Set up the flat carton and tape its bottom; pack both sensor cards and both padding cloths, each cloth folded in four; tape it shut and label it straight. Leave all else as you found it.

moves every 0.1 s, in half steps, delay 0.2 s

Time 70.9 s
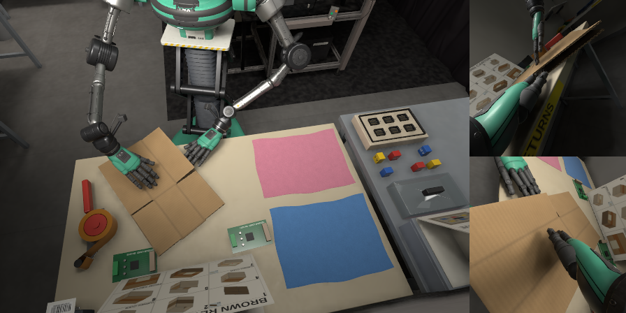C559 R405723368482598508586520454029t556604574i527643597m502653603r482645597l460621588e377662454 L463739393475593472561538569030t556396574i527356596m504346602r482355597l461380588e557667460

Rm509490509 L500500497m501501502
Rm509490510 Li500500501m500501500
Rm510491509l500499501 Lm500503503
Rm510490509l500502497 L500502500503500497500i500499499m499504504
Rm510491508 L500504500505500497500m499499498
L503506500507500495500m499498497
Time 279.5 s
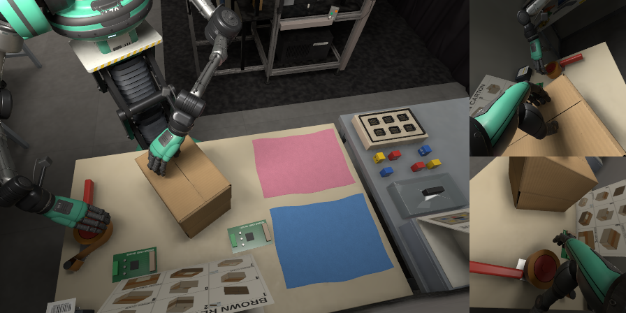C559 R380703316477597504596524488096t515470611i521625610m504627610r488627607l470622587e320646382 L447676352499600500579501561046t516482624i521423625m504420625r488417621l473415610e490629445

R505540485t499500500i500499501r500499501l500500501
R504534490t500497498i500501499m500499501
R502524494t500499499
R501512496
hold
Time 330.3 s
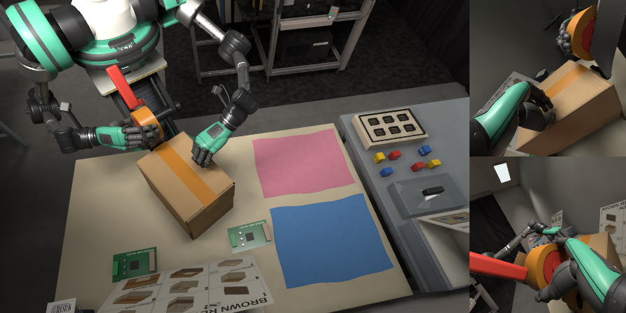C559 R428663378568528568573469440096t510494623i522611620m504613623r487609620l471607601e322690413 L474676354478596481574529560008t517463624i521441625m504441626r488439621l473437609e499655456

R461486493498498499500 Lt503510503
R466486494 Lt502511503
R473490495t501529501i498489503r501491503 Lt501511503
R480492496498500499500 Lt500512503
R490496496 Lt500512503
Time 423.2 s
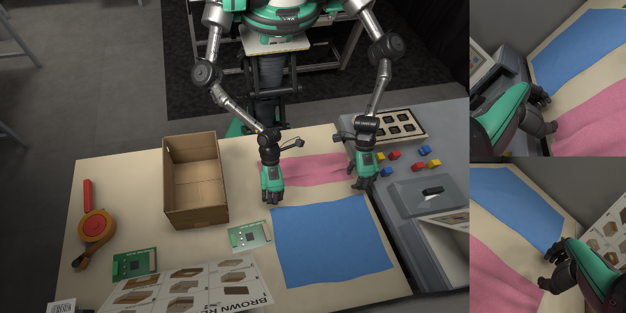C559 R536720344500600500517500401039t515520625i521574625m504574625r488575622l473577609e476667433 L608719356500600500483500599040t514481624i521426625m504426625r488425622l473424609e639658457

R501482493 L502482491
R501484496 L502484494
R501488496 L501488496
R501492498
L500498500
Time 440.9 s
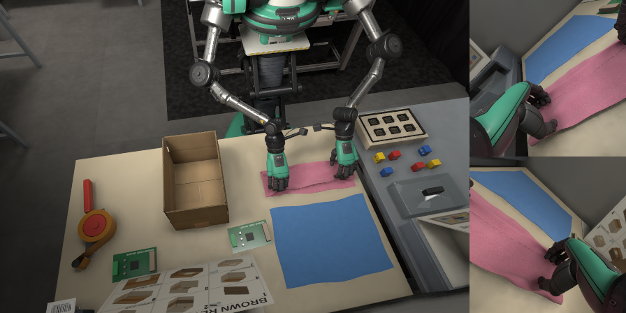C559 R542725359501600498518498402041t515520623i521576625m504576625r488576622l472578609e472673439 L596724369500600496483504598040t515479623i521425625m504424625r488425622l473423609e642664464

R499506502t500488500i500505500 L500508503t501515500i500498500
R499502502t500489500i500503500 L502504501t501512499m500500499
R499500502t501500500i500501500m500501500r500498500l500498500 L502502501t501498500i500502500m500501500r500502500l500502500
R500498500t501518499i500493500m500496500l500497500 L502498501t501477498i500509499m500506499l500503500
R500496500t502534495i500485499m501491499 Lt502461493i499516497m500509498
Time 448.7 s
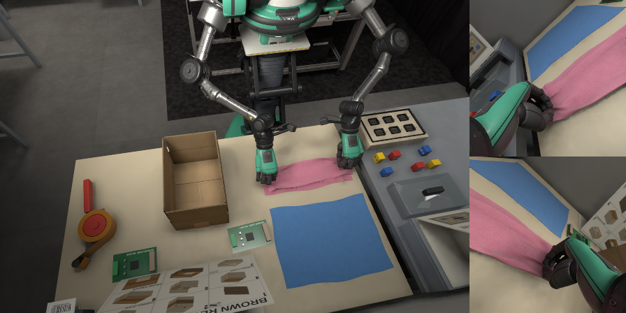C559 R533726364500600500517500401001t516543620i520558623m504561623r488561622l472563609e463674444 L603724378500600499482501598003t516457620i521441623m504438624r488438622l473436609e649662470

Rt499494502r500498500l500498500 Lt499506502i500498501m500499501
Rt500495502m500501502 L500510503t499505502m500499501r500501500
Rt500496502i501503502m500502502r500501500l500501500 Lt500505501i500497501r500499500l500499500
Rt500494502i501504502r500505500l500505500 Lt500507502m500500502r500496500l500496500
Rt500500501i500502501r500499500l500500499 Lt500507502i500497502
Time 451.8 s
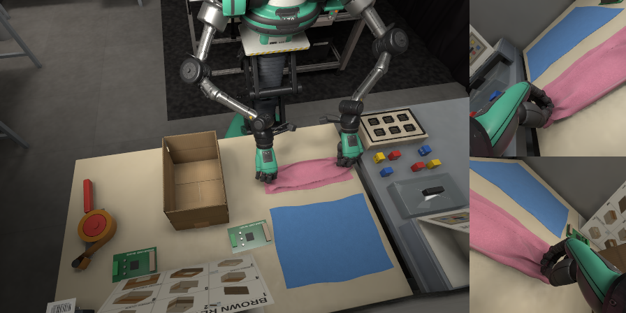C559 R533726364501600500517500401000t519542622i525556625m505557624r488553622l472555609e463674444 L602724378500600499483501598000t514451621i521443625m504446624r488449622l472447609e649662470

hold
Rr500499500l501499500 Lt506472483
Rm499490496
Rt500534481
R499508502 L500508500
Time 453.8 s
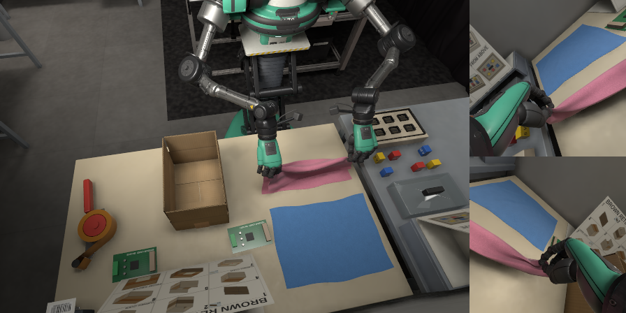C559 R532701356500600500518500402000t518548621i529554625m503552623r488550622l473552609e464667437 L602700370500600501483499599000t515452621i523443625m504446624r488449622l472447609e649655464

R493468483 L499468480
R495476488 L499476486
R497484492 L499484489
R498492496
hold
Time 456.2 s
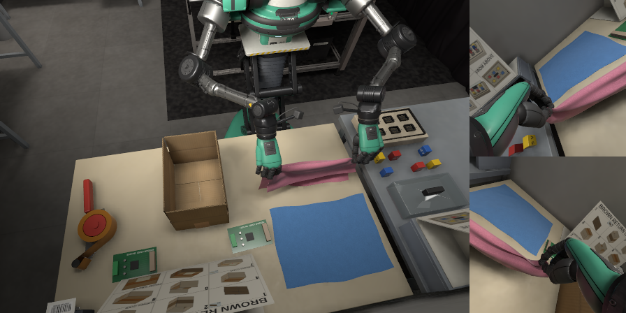C559 R530695352500600500518500402000t518548621i529554625m503552623r488550622l473552609e465664434 L602694365500600501483499599000t515452621i523443625m504446624r488449622l472447609e646652460

R497524513 L498524511
R498524514 L498524514
R498522514 L497522516
R497524516 L497522516
R497522516 L498524517
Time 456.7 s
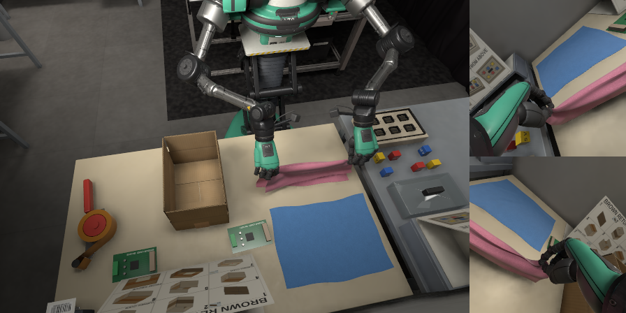C559 R530702355500600500518500402000t518548621i529554625m503552623r488550622l473552609e463666437 L602701368500600501483499599000t515452621i523443625m504446624r488449622l472447609e647655462

R497522516 L498522517
R498522517 L496522517
R498522517 L497522516
R496524517 L497522516
R496522517 L497522519
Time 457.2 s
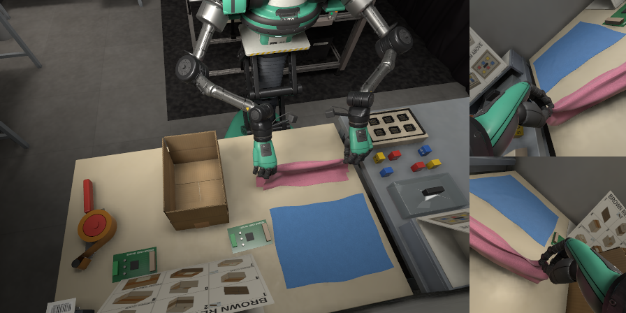C559 R529708359500600500518500402000t518548621i529554625m503552623r488550622l473552609e461668440 L601707372500600501483499599000t515452621i523443625m504446624r488449622l472447609e648657465

R497522519 L497522519e506502508
R497520516 L498522517
R497520516 L497520516
R497520519 L496522517
R497522519 L497522519
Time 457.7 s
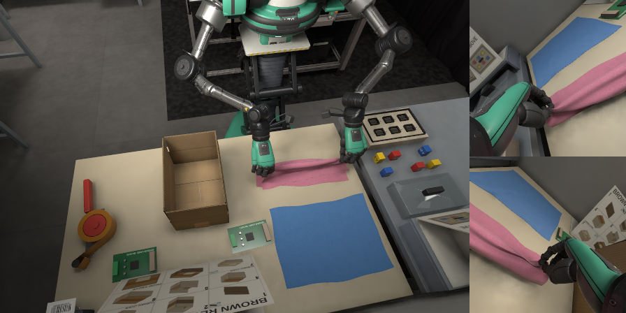C559 R528714364500600500518500402000t518548621i529554625m503552623r488550622l473552609e458670443 L600713376500600500483500599000t515452621i523443625m504446624r488449622l472447609e649659468

R497522519 L497520519
R497518516 L498518517
R498516514 L498516514
R498512511 L498512511
R498508509 L498508509
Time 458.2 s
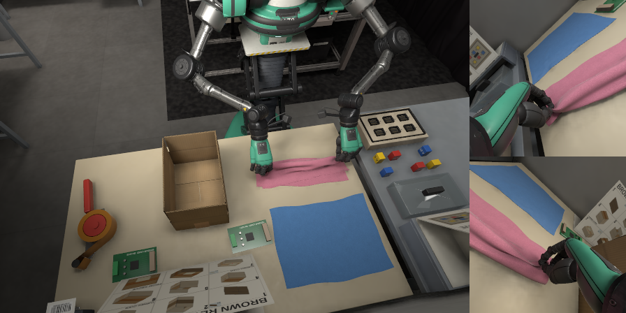C559 R527719368500600500518500402000t518548621i529554625m503552623r488550622l473552609e456672447 L599718381500600501483499599000t515452621i523443625m504446624r488449622l472447609e650661471

hold
hold
R500500500
hold
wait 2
R499500504 L499500504
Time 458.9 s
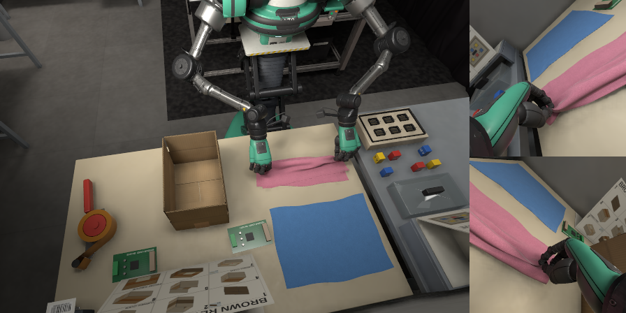C559 R527721370500600500518500402000t518548621i529554625m503552623r488550622l473552609e456672448 L599720382500600501483499599000t515452621i523443625m504446624r488449622l472447609e650662472

R498500509 L498500509
R497498513 L498500514
R498498514 L498498514
R498498517 L498498517
R498500517 L497500516
R497500516 L497500516
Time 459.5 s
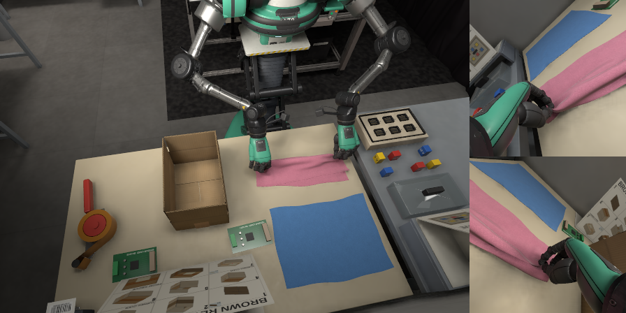C559 R527721372500600500517500402000t518548621i529554625m503552623r488550622l473552609e454673449 L599720385500600501483499599000t515452621i523443625m504446624r488449622l472447609e651662473

R497500513 L497500513
R498498509 L499500510
R499500507 L499500507
R499500504
hold
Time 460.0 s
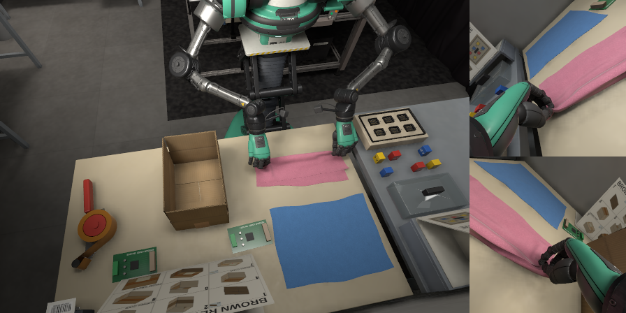C559 R526721376500600500518500402000t518548621i529554625m503552623r488550622l473552609e452673451 L598720388500600500483500599000t515452621i523443625m504446624r488449622l472447609e652662475

hold
hold
R499500504t502526485i490484493m501494497r500501500l500501500 L499498504t505475485i497520491m500508496r500499500
R498498509t500512494i491491496m501498499r500504500l500504500e493494499 L499498510t502489494i498512495m500503498r500496500l500497500
R498496514t499489502i495502499m501508502r500511500l498511500 L498498514t501511502i498498499m500493500r500492500l500491500
R497494516t499487503i499501499m501505502r500507500l499507500 L497496516t500513503i498499500m500496501l500495500
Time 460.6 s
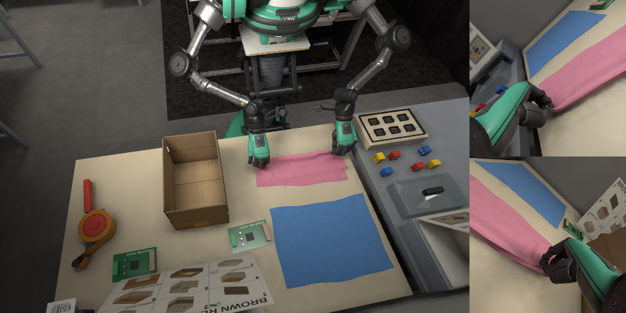C559 R526721377500600500517500402000t517549621i524556626m503553623r488550622l473552609e452673451 L598720389500600501483499599000t515452621i523443625m504446624r488449622l472447609e653662475

R497490516t498480503i498505499m501511502r500509500l499509500 L497490516t500520504i498493500m500491501r500491500l500493500
R497486513t499489502i499503500m500504501r500503500l501503500 L498484514t500511503i500496501m500497501r500496500
R499484510t499491501i500507501m500507500r500507500l501507500 L499482510t500510501i500493500m500493500r500492500l500491500
R499482507t500491500i500510500m500509500r500510500l500510500 L499482507t500508500i500491500m500491500r500490500l500489500
R499480504i500509500l500509500 L497482503i500492500m500492500
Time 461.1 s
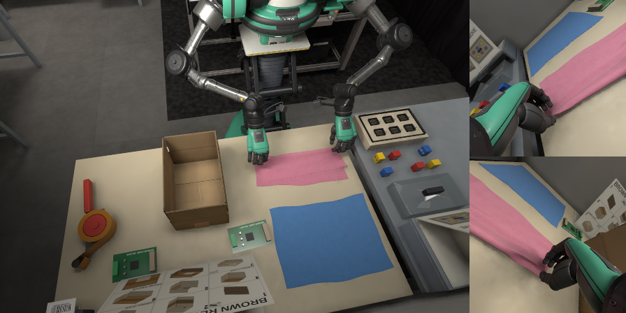C559 R525719381500600500517500402016t515531624i521561625m504562625r488561622l472563609e449671452 L597718393500600500483500599018t515470625i521437626m504437625r488438622l472437609e654661477

R499480504 L497480503l500495500e505488497
R499482504l501502500 L499480504
R499480504 L499480504
R500480503 L500482503
R500480503 L502480501
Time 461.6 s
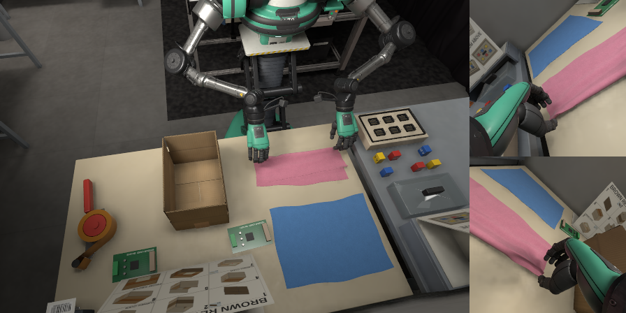C559 R525714382500600500517500402033t515523624i521571625m504571625r488571622l472573609e448670452 L597713394500600501483499599033t515477625i521429625m504429625r488428622l472427610e656659477

R500482503 L499480502
R502484501 L499482502
R500486500 L500486500
R500490500 L500490500
R500494500
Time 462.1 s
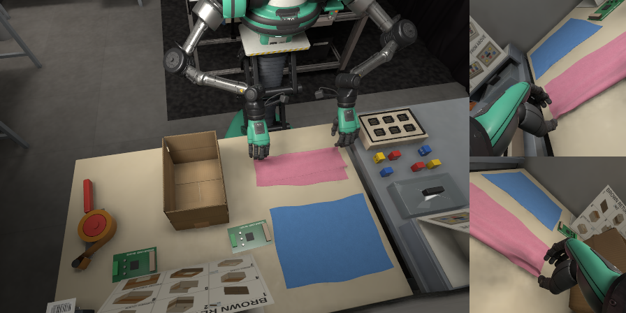C559 R525710382500600500517500402033t515522624i521571625m504571625r488571622l473574609e448669452 L597708395500600501483499599033t515477625i521429625m504429625r488428622l472427610e656658477

hold
hold
hold
R499490502 L506496502500508500500
R497478503 L510490504500516500500
R495462503 L515484505500524500500
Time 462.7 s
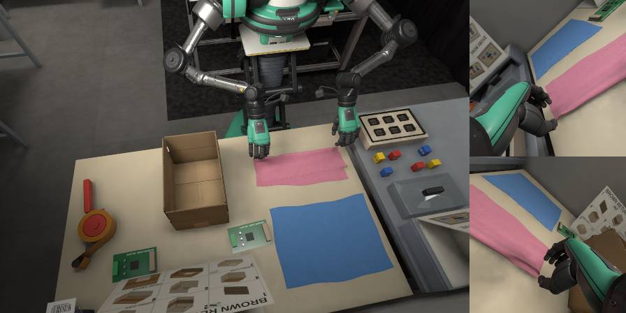C559 R525709382500600500518500402033t515522624i521571625m504571625r488571622l473574609e448669451 L597708394500600501483499599033t515477625i521429625m504429625r488428622l472427610e656658477

R496454505 L519482506500530500500i500501500
R496452505 L522482506500532500500
R496452505 L522480506499534502500
R495452503 L522480506500534500500
R493452505 L522482506502534501500t500499500m500501500r500501500
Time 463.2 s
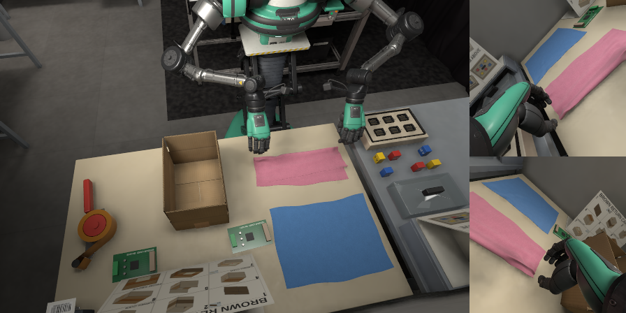C559 R524700383500600500518500402033t515522624i521571625m504571625r488571622l473574609e447666450 L601704396501600501505499600033t515477625i521430625m504429625r488428622l472427610e662653482

R495452503500502500500 L522482506502532501500
R496452505e496482486 L522480506502532501500
R496452505 L522480506500534500500
R495452503 L520482507500534500500
R495452503 L520480507500532500500
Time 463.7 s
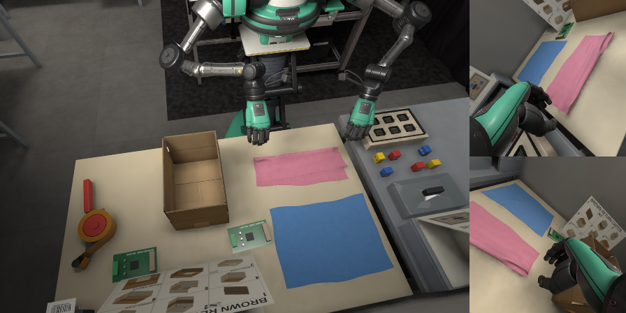C559 R523687384500600500517500401033t515522624i521571625m504571625r488571622l473574609e446663447 L606699397501600501535499594032t515477625i521430625m504430625r488429622l472427610e666646487

R493452505 L522480506502532501500l500501500
R493450505 L522482506502534501500
R496452505 L522482506500534500500
R497456503 L519482506499530502500
R497462503 L515484505499526502500
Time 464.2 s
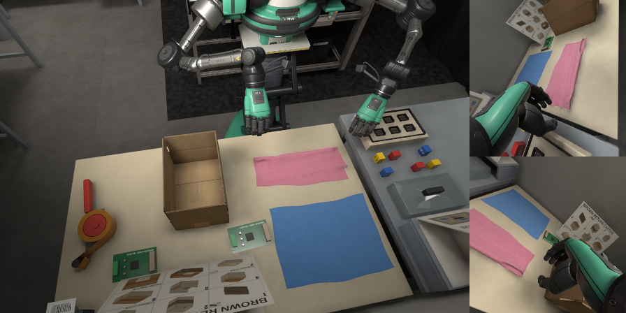C559 R521675385500600500517500401033t515522624i521571625m504571625r488571622l473574609e446659444 L612695399501600501561499579032t515476625i521430625m504430625r488429622l472427610e668642490

R497472503 L512490505500520500500
R496480502 L509492502500514500500e501492496
R497490500 L504496501
R500496500
hold
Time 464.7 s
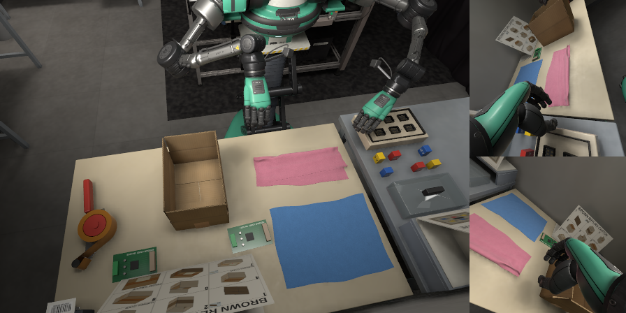C559 R520666386500600500517500401033t515522624i521571625m504571625r488571622l473574609e447657441 L615691400500600500576500564032t515476625i521430625m504430625r488429622l472428610e669641490

hold
hold
B501495500
B502487500
B503478500
L491498498501502498500 B504469500
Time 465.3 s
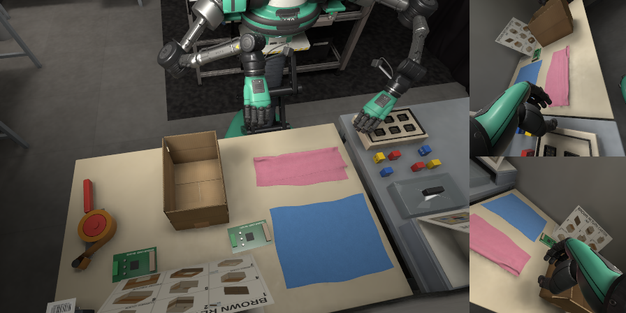C559 R520666386499600500517500401033t515522624i521571625m504571625r488571622l473574609e446656441 L615691400500600500577500564032t515476625i521430625m504430625r488429622l472428610e668640490

B506460500
B507453500
B508447499
B509441499
B510436500
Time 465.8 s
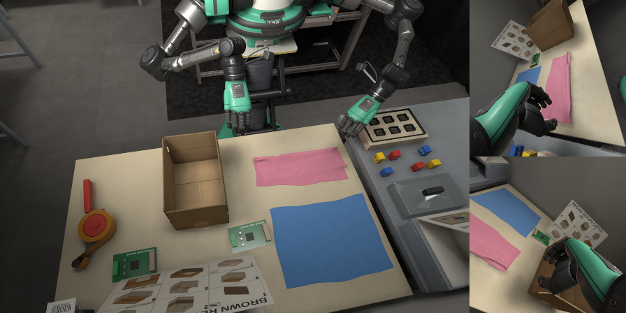C559 R503666380499600500517500401033t515522624i521571625m504571625r488571622l473574609e430656435 L599691394500600500577500563032t515476625i521430625m504430625r488429622l472428610e652640484

B510433500
B510431500
B511430500
B511431500
B510433499
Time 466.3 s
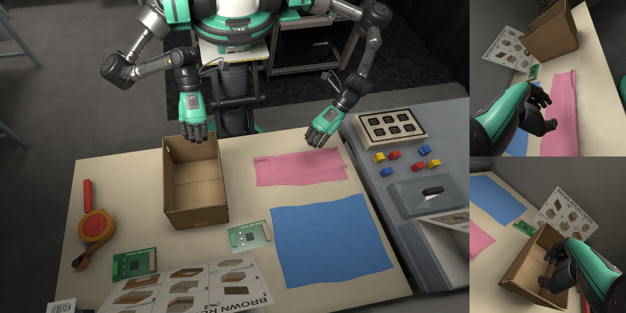C559 R471666370500600500517500401033t515522624i521571625m504571625r488571622l473574609e398656425 L566691383500600500577500563032t515476625i521430625m504430625r488429622l472428610e620640473

B509437499
L502498501 B509441500
B508448500
B506454500
B505462500
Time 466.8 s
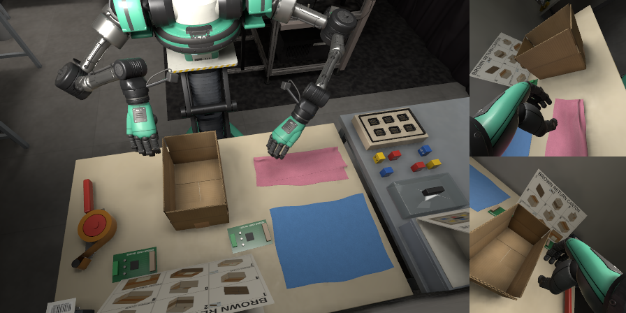C559 R438666359500600500516500401033t515522624i521571625m504571625r488571622l473574609e365656414 L533691373500600500578500563032t515476625i521430625m504430625r488429622l472428610e587640462

B505471500
B503481499
B501489500
hold
hold
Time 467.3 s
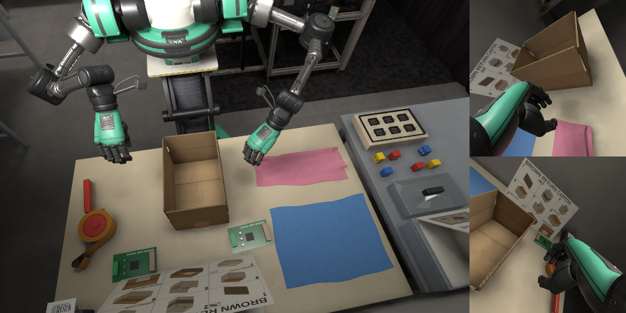C559 R420666353500600500516500401033t515522624i521571625m504571625r488571622l473574609e348656409 L516691367501600500578499563032t515476625i521430625m504430625r488429622l472428610e570640457

hold
hold
hold
L509508502500506500500
L520520507500514500500
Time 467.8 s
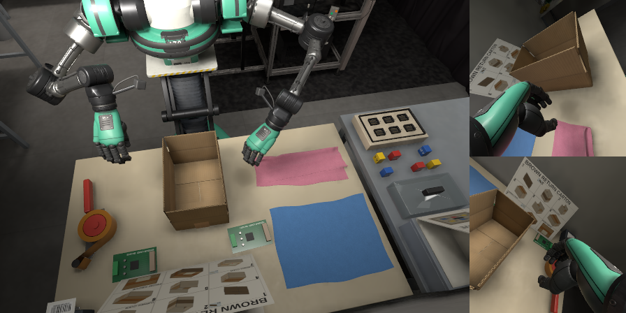C559 R421666353499600500516500401033t515522624i521571625m504571625r488571622l473574609e347656409 L516691367500600500578500563032t515476625i521430625m504430625r488429622l472428610e569640457

L531534511500522500500
L533542510500528500500l500499500
L533548510500530500500
L529548509500530500500t500501500i500499500m500499500r500499500
L526552510500530500500
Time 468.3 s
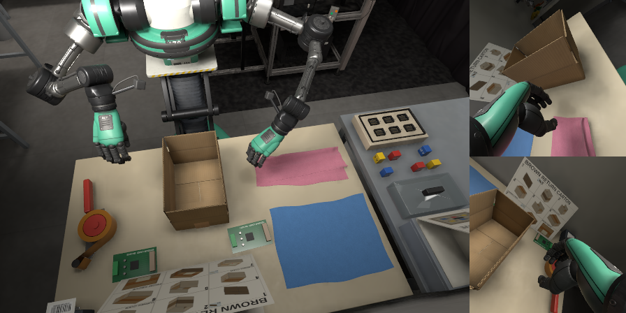C559 R421666353500600500516500401033t515522624i521571625m504571625r488571622l473574609e347656409 L521697368500600500586500552032t515476625i521430625m504430625r488429622l472428610e569642457

L525554508500528500500
L522556506500526500500
L517554504500522500500
L513552503500516500500
L509548502502512501500
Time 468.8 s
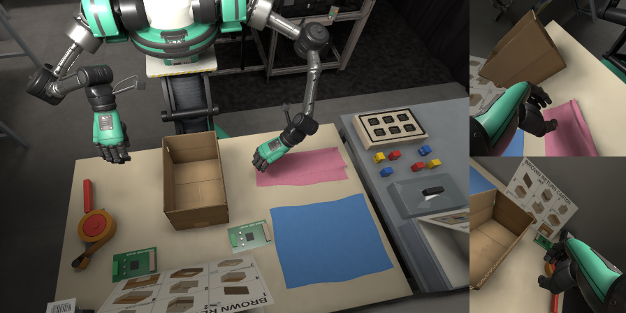C559 R420666353500600500516500401033t515522624i521571625m504571625r488571622l473574609e347656409 L528711370500600499596501528034t515477625i521429625m504429625r488428622l473427610e566647454

L504538501500508500500
L503526503500506500500
L502512501
hold
L500500500
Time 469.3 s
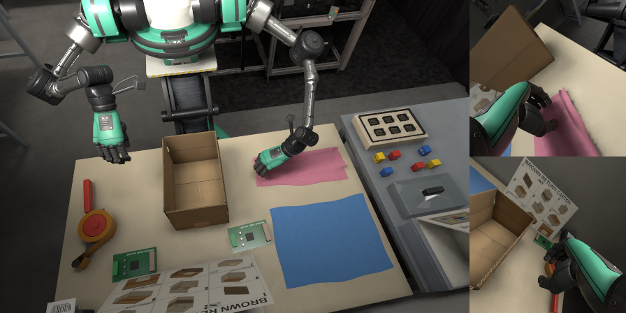C559 R420666353500600500516500401033t515522624i521571625m504571625r488571622l473574609e347656409 L530722370499600500598501517034t515477625i521429625m504429625r488428622l473427610e563652451

hold
L500500500
L500506500
L500512500
L500516500
L500516500
L502516501
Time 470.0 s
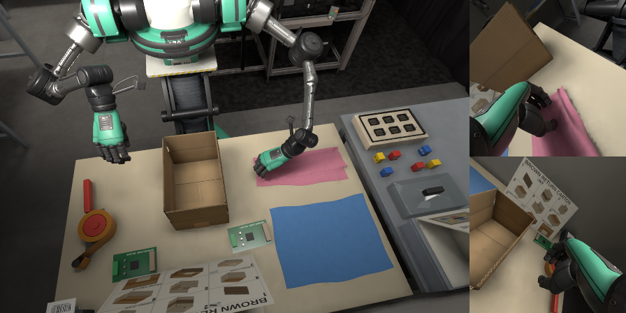C559 R420666353500600500516500401033t515522624i521571625m504571625r488571622l473574609e347656409 L530724370499600500598501517034t515477625i521429625m504429625r488428622l473427610e563653450

L502514501
L502512501
hold
hold
L502510501t500499499
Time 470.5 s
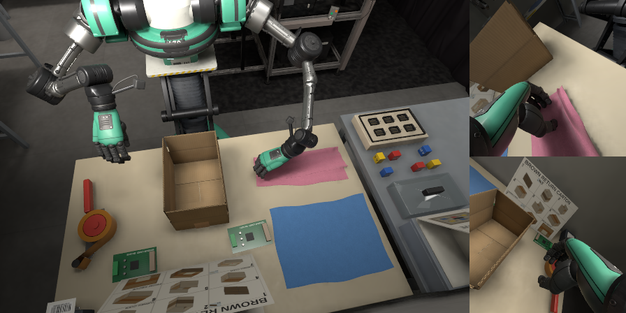C559 R420666353500600500516500401033t515522624i521571625m504571625r488571622l473574609e347656409 L530724370498600499598502517034t515478625i521430625m504430625r488428622l473427610e562654450

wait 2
Li501499500
Lm500499501
Lt500499501
Lt500498500i500501500m500500501r500505500l500504500
Lt501492499i499504500m500502500r500506500l500505500
Lt501482496i499509499m500505499l500505500
L502510501502500501500t502474492i499514497m500508498r500503500l500503500
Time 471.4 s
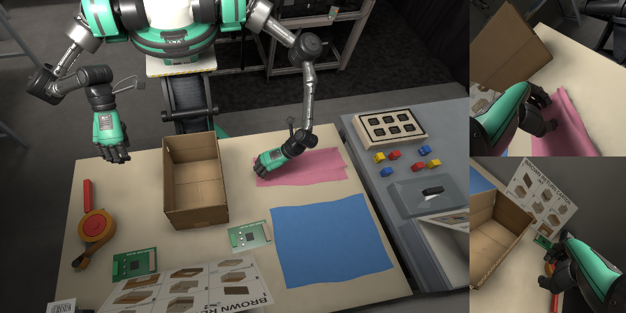C559 R420666353500600500516500401033t515522624i521571625m504571625r488571622l473574609e347656409 L530724370498600499598502517032t515476624i521430625m504430625r488431622l473429610e562654450

Lt503473489i500516495m500509497r500503500l500503500
Lt502484494i500511497m500507499r500505500l500505500
L503508503t501496499i500506499l500505500
Lt500502502i500505500m500501501r500504500l500504500
L500510503t499505503i500504500m500500501r500504500l500504500
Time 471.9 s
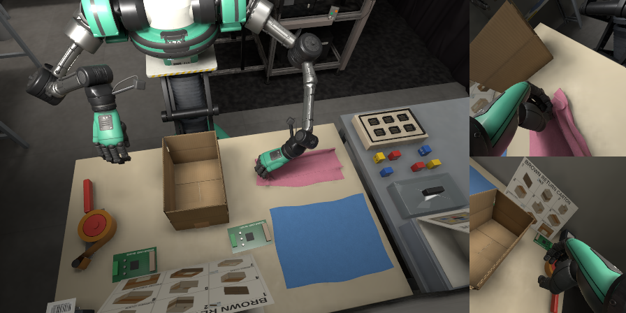C559 R420666353500600500516500401033t515522624i521571625m504571625r488571622l473574609e347656409 L530724370497600500598503517000t517452618i521440623m504440623r488438622l473436610e562654450

Lt499506503i500502500
Lt499506503i500499501m500499501r500501500l500501500
Lt499509503i500497501m500497501r500498500l500497500
Lt499510503i500495502m500497502r500496500l500496500
L503512503t500506502i500497502m500499502r500498500l500498500
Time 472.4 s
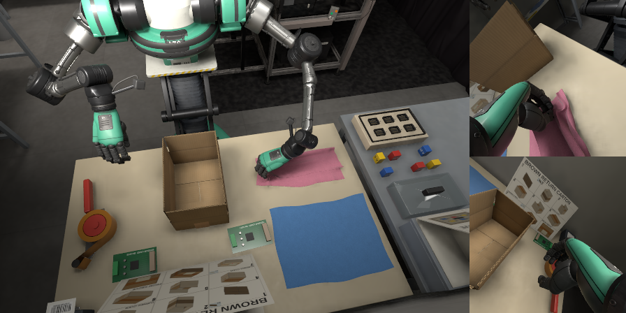C559 R420666353500600500516500401033t515522624i521571625m504571625r488571622l473574609e347656409 L530724370497600500598503517002t516459622i521443624m504442623r488442622l473440610e562654450

Lt500499500i500498501m500498501r500503500l500504500
L503512503t501491498i500502500m500501500
L503510503t502486495i500505498m500502499r500504500
Lt502486495i500506498m500503499
L503510503t502484493i500509497m500504499r500502500l500501500
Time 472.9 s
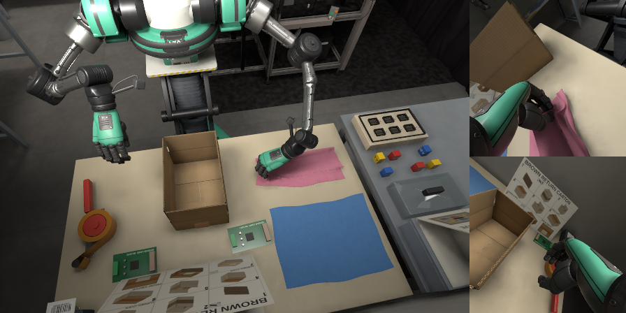C559 R420666353500600500516500401033t515522624i521571625m504571625r488571622l473574609e347656409 L530724370497600499598503517001t516459622i521443624m504442624r488442622l473441610e562654450

Lt502483492i499510496m500504499
Lt504477487i499514494m500506498l500502500
L502512504t504477487i499516494m500506498r500501500
Lt505477487i499517493m500506498r500502500l500502500
L502510504t505479487
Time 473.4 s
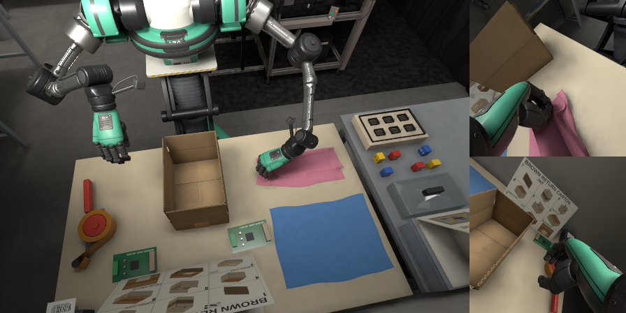C559 R420666353500600500516500401033t515522624i521571625m504571625r488571622l473574609e347656409 L530724370497600500598503517000t514449619i521444624m504447623r488445622l473443610e562654450

Lt505478486i497517492m501506497r500502500l500502500
Li497518492m501507497r500502500
Lt501509506i500500502m500501502r500506500l500506500
hold
Lt501507505i498502501m500502502r500505499l500505499
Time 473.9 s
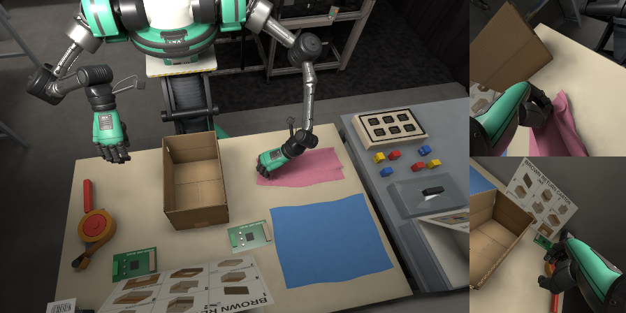C559 R420666353500600500516500401033t515522624i521571625m504571625r488571622l473574609e347656409 L530724370497600500598503517000t514447619i522445624m504447623r488447622l473445610e562654450

Lt501502502i499504500m500504500
L502514501i499505500m500505500
Li500505499
Lt502497499m501502499
Lt503482492i498511495m501505497
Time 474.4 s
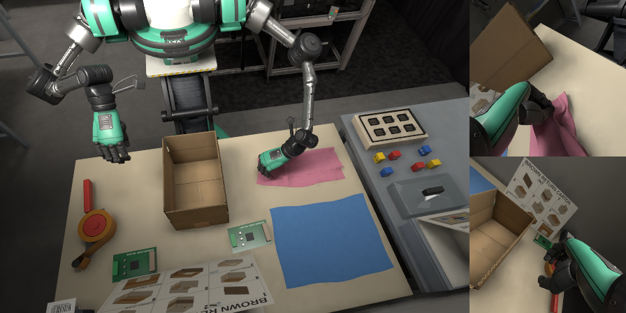C559 R420666353500600500516500401033t515522624i521571625m504571625r488571622l473574609e347656409 L530724370497600500598503517000t514455624i522448626m503450626r487453621l473451609e562654450

Lt505468483i497518491m501509495
Lt506462478i497523489m501511494
Lt507465479
Li497522489
L501500498500500500500
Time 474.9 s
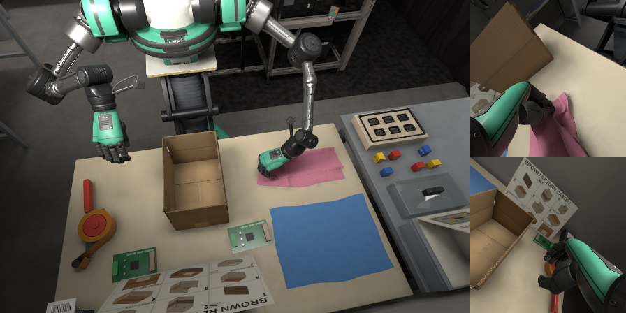C559 R420666353500600500516500401033t515522624i521571625m504571625r488571622l473574609e347656409 L530724370497600499598503517000t513449622i522449626m503451625r487453621l473451609e562654450

L503500500
L506498502
L506484505
L506470505
L506460502
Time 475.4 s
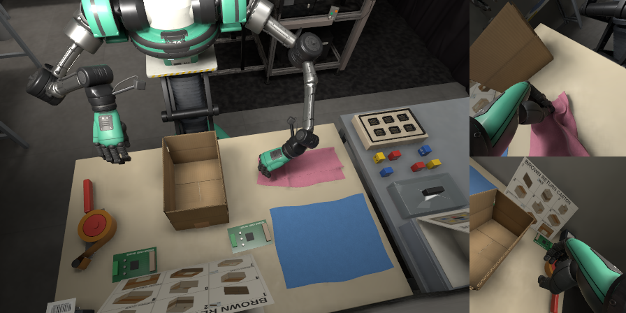C559 R420666353500600500516500401033t515522624i521571625m504571625r488571622l473574609e347657409 L530724370497600500598503517000t513449622i522450625m504450626r487453621l473451609e562654450

L507460501
L504472498
hold
Lt502498499i499505498m500502499r500496500l500498500
Ll500496500
